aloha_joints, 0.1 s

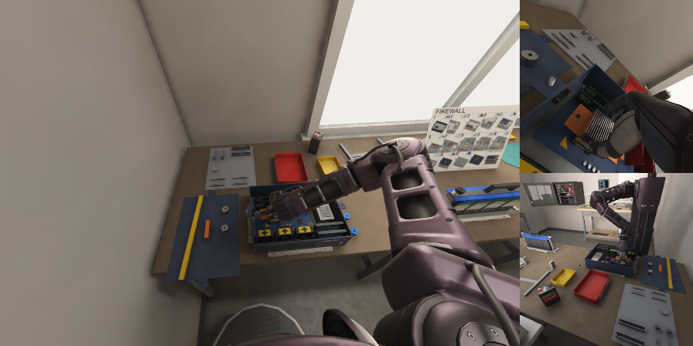R joints 84 40 -128 116 24 -66 114, 454 -142 73, -2 -1 -100, 99 -15 -2, 39, tips 13 11 105, 20 63 105, 5 63 105, -8 36 47, -18 35 43. Torso joints 762. Base. Head -12 48. Camera 129 -19 662, 65 -14 -74, -21 -98 0
[1.463, 0.706, -2.226, 2.031, 0.414, -1.153, 1.987, 0.49, 0.013, 0.011, 0.105, 0.020, 0.063, 0.105, 0.005, 0.063, 0.105, -0.008, 0.036, 0.047, -0.018, 0.035, 0.043, 0.762, 0.000, 0.000, 0.000, -0.210, 0.837]

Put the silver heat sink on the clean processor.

[1.435, 0.707, -2.211, 2.021, 0.396, -1.156, 1.986, 0.30, 0.014, 0.027, 0.103, 0.019, 0.053, 0.104, 0.005, 0.057, 0.104, -0.008, 0.036, 0.047, -0.018, 0.034, 0.043, 0.762, 0.000, 0.000, 0.000, -0.210, 0.837]
